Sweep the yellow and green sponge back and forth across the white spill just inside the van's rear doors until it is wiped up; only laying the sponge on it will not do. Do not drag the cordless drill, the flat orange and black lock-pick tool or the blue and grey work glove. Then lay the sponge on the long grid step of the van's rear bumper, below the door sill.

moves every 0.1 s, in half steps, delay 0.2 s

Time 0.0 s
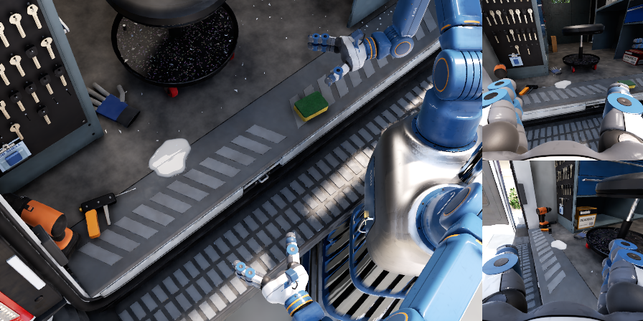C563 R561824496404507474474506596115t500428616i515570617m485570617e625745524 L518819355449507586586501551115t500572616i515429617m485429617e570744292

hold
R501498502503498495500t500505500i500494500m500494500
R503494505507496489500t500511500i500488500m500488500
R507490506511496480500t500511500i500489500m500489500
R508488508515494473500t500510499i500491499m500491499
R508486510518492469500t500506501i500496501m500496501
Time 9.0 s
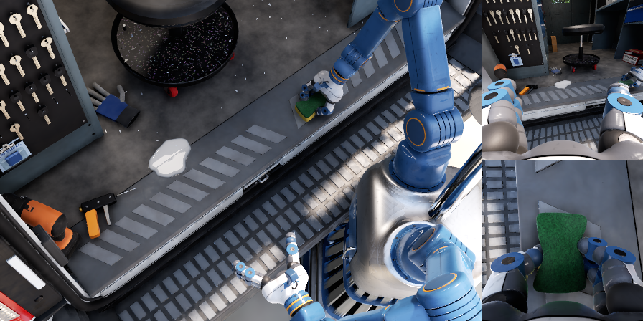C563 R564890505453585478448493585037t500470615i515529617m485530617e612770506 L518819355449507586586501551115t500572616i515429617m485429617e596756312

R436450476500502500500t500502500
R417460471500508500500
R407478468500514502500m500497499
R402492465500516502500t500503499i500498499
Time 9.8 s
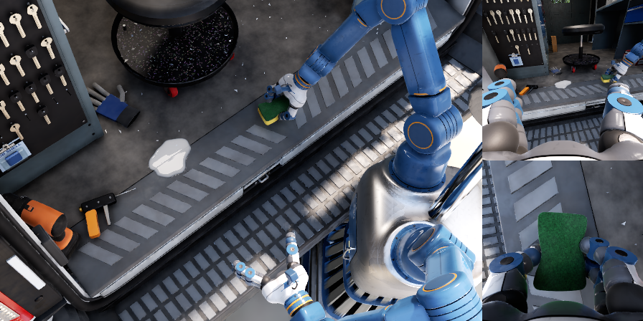C563 R532879494449585485461493592043t500466617i515531618m484532618e601767498 L518819355449507586586501551115t500572616i515429617m485429617e596756312

R400496471501518504500i500498500e462554521
R399496467499518504500e446546501
R399498467500518502500e437542488
R401500467500518502500e435542482
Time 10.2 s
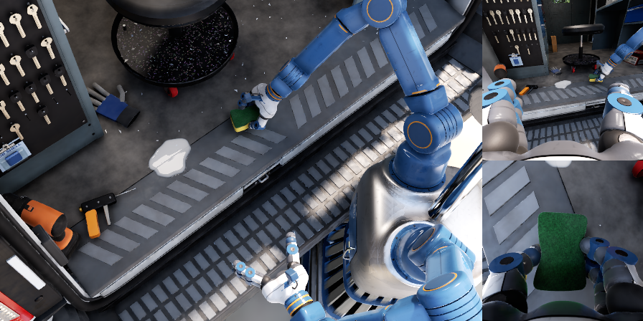C563 R510880486446584492473492596043t500466617i515532618m484532618e593777503 L518819355449507586586501551115t500572616i515429617m485429617e596756312

R399498467499518504500e432544475
R399500467501518502500e432544467
R401500467501518502500
R401500467501518502500
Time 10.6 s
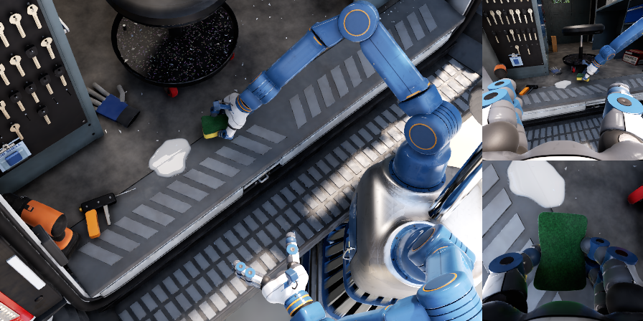C563 R490879479445583497485493599043t500466617i515532618m484532618e579787500 L518819355449507586586501551115t500572616i515429617m485429617e596756312

R399500467501518504500
R399502467499518504500
R401508469500518502500
R408522471501514502500
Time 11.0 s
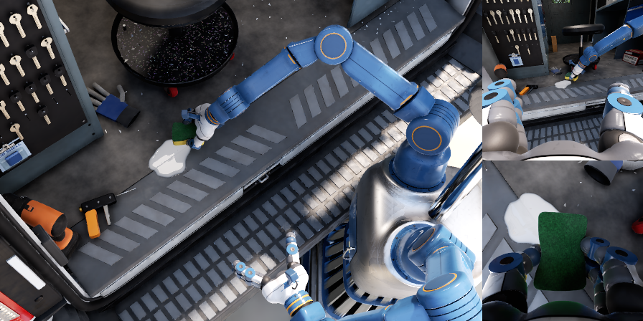C563 R466880471444582506501493600043t500466617i515532618m484532618e564797489 L518819355449507586586501551115t500572616i515429617m485429617e596756312

R424540475
R446548484
R467542492
R482528498
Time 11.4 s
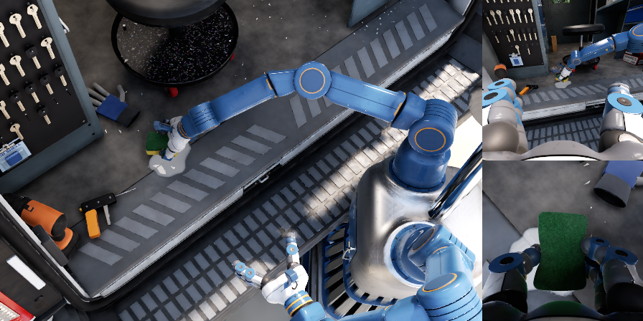C563 R449884465444582510509493599043t500466617i515532618m484532618e551814474 L518819355449507586586501551115t500572616i515429617m485429617e596756312

R494514500
hold
hold
R500502502
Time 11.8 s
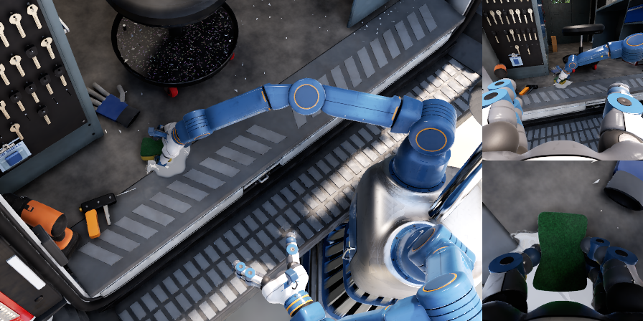C563 R444891463443582511508493599043t500466617i515532618m485532618e548824467 L518819355449507586586501551115t500572616i515429617m485429617e596756312

R500502494
R498502475m500497500
R498502452
R498502435
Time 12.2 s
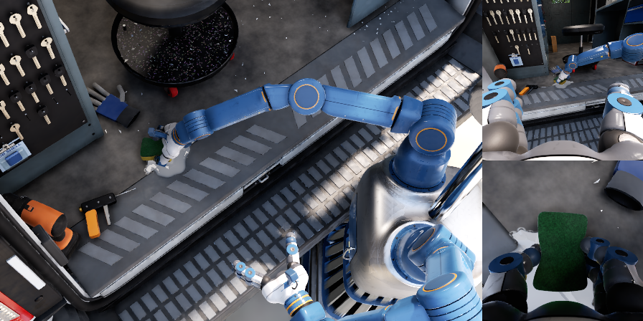C563 R444891463443582511509493599043t500466617i515532618m485532618e548824467 L518819355449507586586501551115t500572616i515429617m485429617e596756312

R497502431
R497502439
R502502466
R509502504
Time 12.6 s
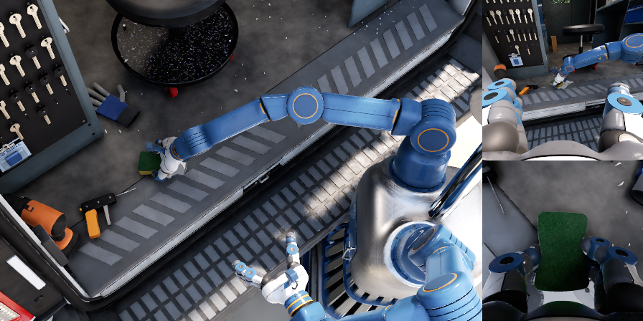C563 R443891450443582511508492599044t500467617i516532618m486533618e547823460 L518819355449507586586501551115t500572616i515429617m485429617e596756312

R513502538
R517500566
R519500579
R519502581
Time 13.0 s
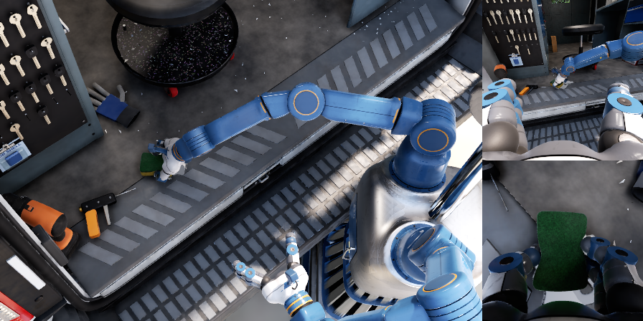C563 R445891452443582511508493599043t500466617i516532618m486532618e547821462 L518819355449507586586501551115t500572616i515429617m485429617e596756312

R517502572
R517500558
R516500529
R511500488
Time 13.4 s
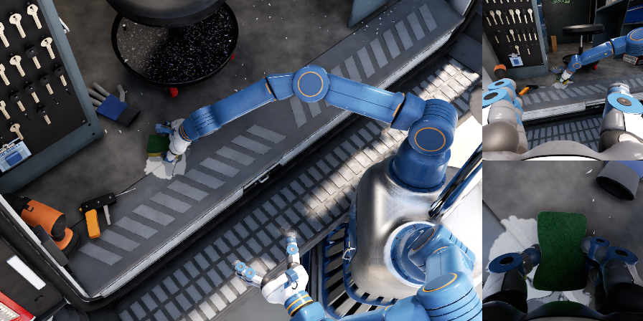C563 R449891468443582511508493599043t500466617i516532618m486532618e551818474 L518819355449507586586501551115t500572616i515429617m485429617e596756312

R508502452
R505502423
R504502410
R505500406
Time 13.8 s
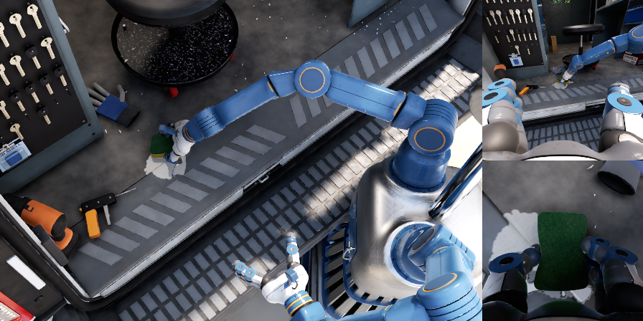C563 R452891464443582511508493599044t500466617i516532618m486533618e552816475 L518819355449507586586501551115t500572616i515429617m485429617e596756312

R505502413
R507502430
R510502461
R510502502
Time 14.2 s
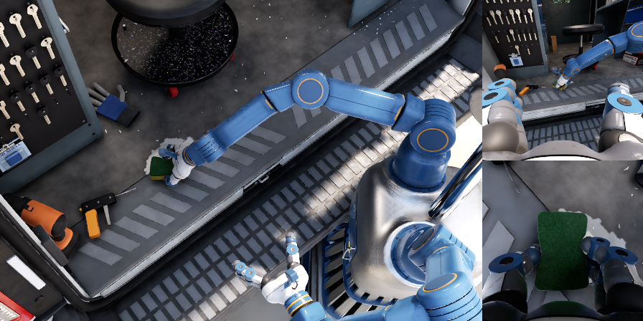C563 R453891445443582511508492599044t500466617i516532618m486534619e549813466 L518819355449507586586501551115t500572616i515429617m485429617e596756312

R513502540
R515502565
R517502582
R516502593
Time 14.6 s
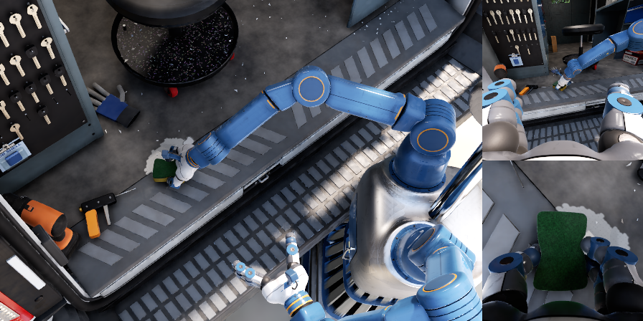C563 R455891447443582511508493599043t500466617i516532618m486532618e549811466 L518819355449507586586501551115t500572616i515429617m485429617e596756312

R516502595
R515500588
R517502574
R514502559
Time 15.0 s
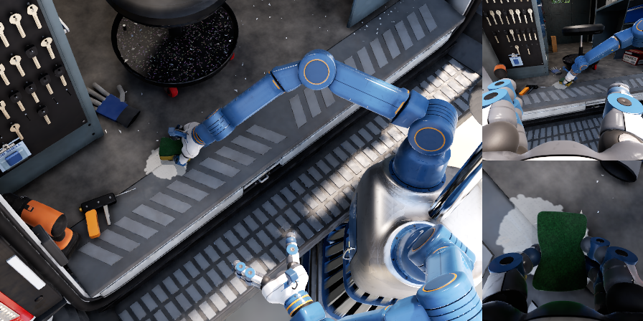C563 R458891464443582511508493599043t500466617i516532618m485532618e554809478 L518819355449507586586501551115t500572616i515429617m485429617e596756312

R511500530
R510500492
R508502459
R506502434
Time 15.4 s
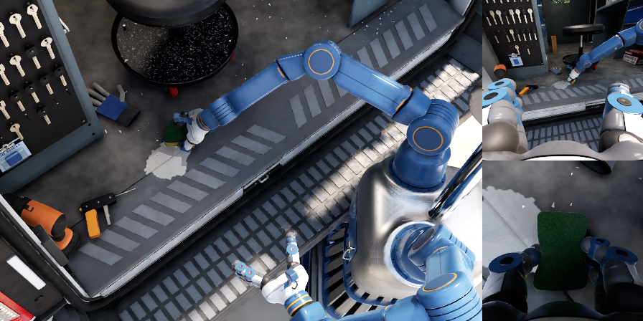C563 R462891475443582511508493599043t500466617i516532618m486532618e558808485 L518819355449507586586501551115t500572616i515429617m485429617e596756312

R505500421
R506502417
R506502425
R508502436
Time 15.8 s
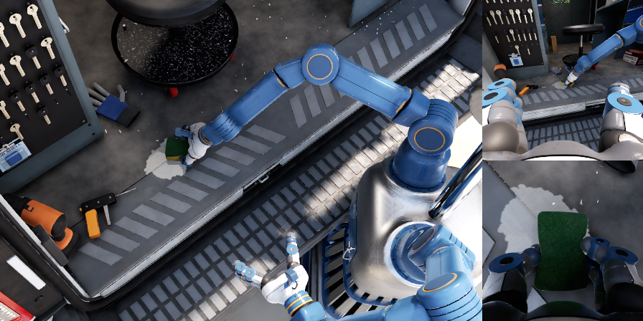C563 R463891463443582511509493599044t500466617i516532618m486533618e555805480 L518819355449507586586501551115t500572616i515429617m485429617e596756312

R509502471
R508502516
R510502560
R510502591
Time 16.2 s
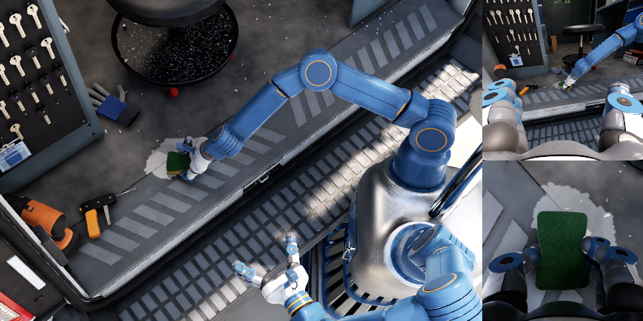C563 R465891452443582511508492599044t500466617i516532618m487534619e553803474 L518819355449507586586501551115t500572616i515429617m485429617e596756312

R511502597e528502554
R509502587
R507500562
R503500530
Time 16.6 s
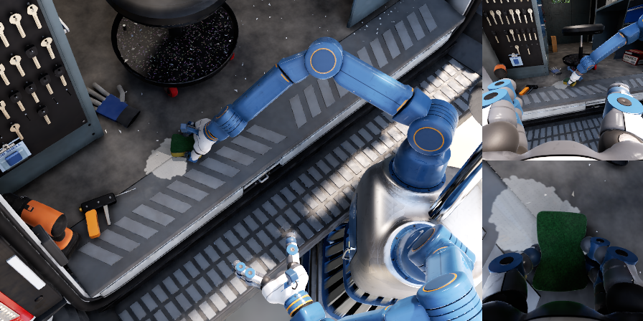C563 R467891467443582511508493599043t500466617i516532618m486532618e558803483 L518819355449507586586501551115t500572616i515429617m485429617e596756312

hold
hold
R511486488
R526470469
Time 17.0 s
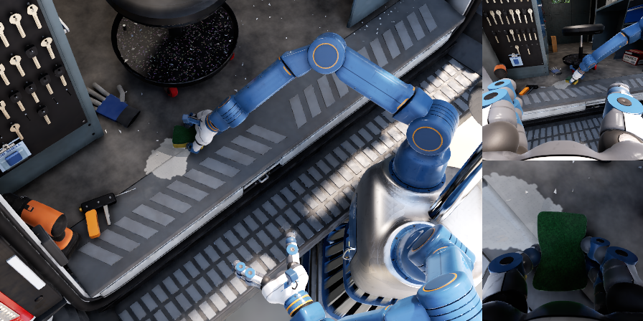C563 R468891475443582511508493599043t500466617i516532618m485532618e560803486 L518819355449507586586501551115t500572616i515429617m485429617e596756312

R540456448500490500500
R551454435500480500500
R560466426500476500500
R564482419500476498500
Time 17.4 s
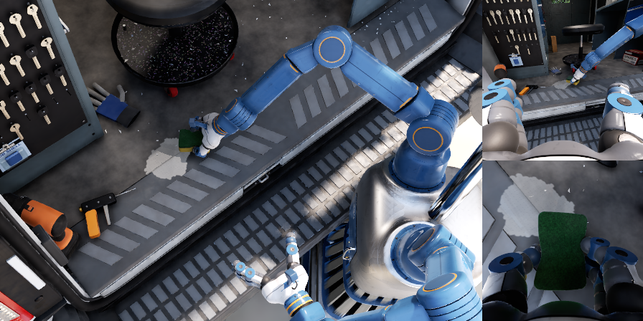C563 R473885468443582509506493600044t500466617i515532618m485533618e562795486 L518819355449507586586501551115t500572616i515429617m485429617e596756312

R564494417500476498500e512478501
R566498418500476500500
R565500421498478500500
R565500419499476498500
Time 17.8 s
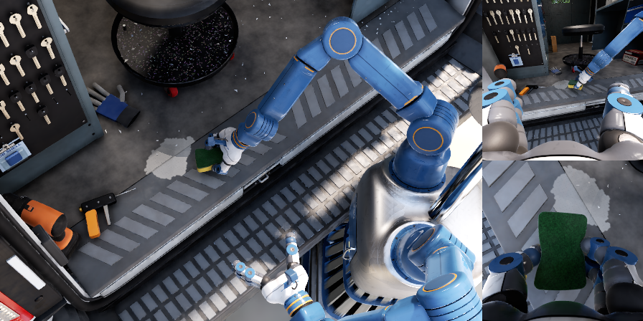C563 R488880449443582498485492599044t500466617i515532618m485533618e567787486 L518819355449507586586501551115t500572616i515429617m485429617e596756312

R564500417500476498500
R565502419500476498500
R565508419500476500500e488510491
R563518421500476500500e480524491
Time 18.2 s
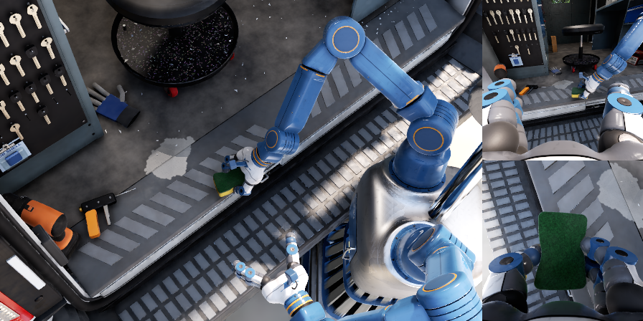C563 R501880433444582489470492595044t500466617i515532618m485533618e567784485 L518819355449507586586501551115t500572616i515429617m485429617e596756312

R558534426500476498500e472538489
R554552433500476498500e466554487
R542572447498476500500
R530588462498478500500
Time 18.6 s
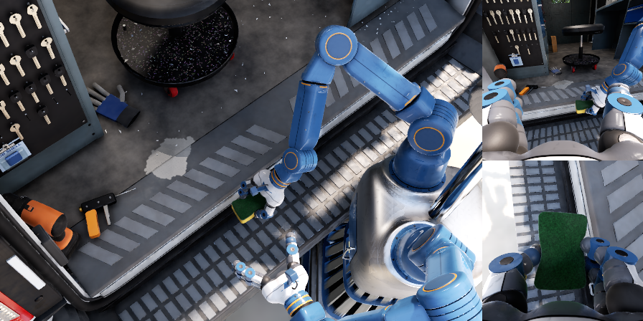C563 R516886414448583478451492587044t500466617i515532618m485533618e563789482 L518819355449507586586501551115t500572616i515429617m485429617e596756312

R517596480500482500500
R510600492500486500500
R504604499500492500500
R502602500e494600500 Le500498500
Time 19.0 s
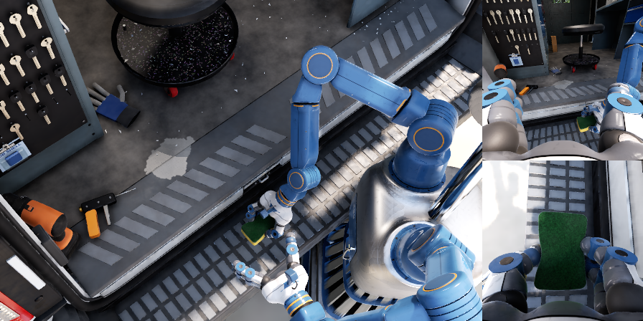C563 R522906407452583470439493579044t500466617i515532618m485533618e555807480 L518819355449507586586501551115t500572616i515429617m485429617e596756312

R500586500e501586504
R500566500
R502546500500500500500
R502530500
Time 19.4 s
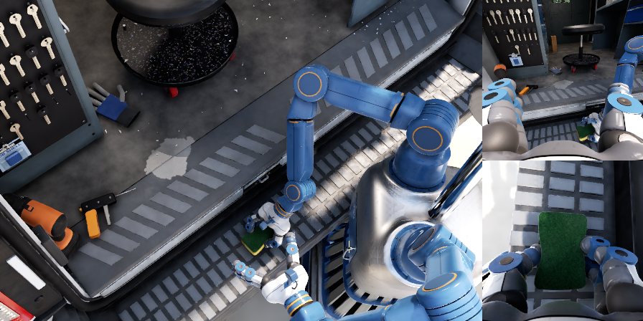C563 R522926407453583469437493577044t500466617i515532618m485533618e554827480 L518819355449507586586501551115t500572616i515429617m485429617e596756312

R500514502
hold
R500502500
hold
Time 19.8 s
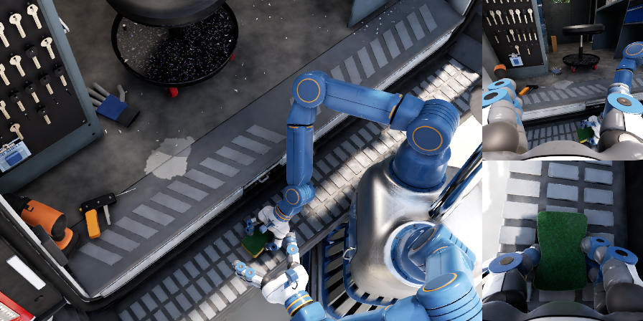C563 R522932407453583469436492577043t500466617i516532618m486532618e554834480 L518819355449507586586501551115t500572616i515429617m485429617e595756312

Rt500503499m499497499
Rt500498500i500502500m499502500
Rt500489500i500511500m499511500
Rt500484499i500517499m499517499
